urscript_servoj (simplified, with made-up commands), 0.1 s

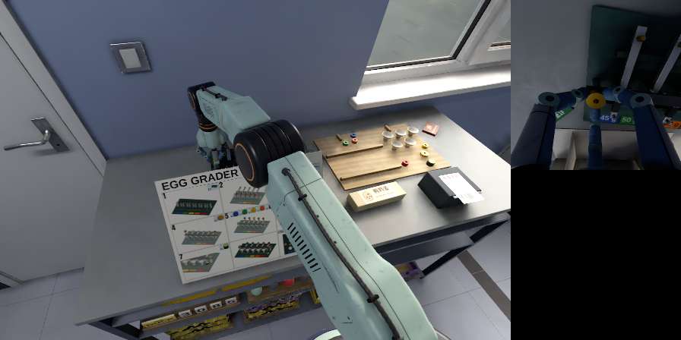R joints -14 64 39 -1 73 132, 670 172 80, -1 0 -100, -46 -89 0, 23, tips 0 -19 145, 16 11 145, -18 9 145. Torso joints 313. Base. Head -15 48. Camera 45 190 704, 65 -17 -74, -26 -97 0
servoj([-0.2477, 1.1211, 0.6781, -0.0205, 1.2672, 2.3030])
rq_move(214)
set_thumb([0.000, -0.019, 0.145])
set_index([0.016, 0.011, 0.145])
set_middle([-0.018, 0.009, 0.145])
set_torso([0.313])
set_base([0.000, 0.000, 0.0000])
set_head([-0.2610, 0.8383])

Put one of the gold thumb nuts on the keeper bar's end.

servoj([-0.2458, 1.1187, 0.6829, -0.0212, 1.2600, 2.7614])
rq_move(241)
set_thumb([0.001, -0.006, 0.139])
set_index([-0.001, -0.001, 0.135])
set_middle([0.001, 0.003, 0.136])
set_base([0.000, 0.000, -0.0001])
